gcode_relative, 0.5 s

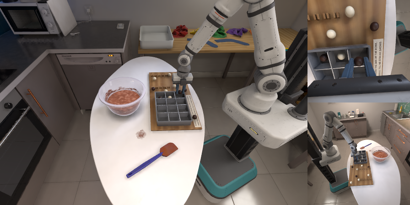R 345 -288 82, 0 0 -100, -92 40 0, 26. Base. Camera 818 307 688, -32 -65 -69, -90 44 1

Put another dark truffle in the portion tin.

G91 G1 X0.7 Y0.0 Z-40.8 A-0.1 B-0.1 C0.0 S26.3
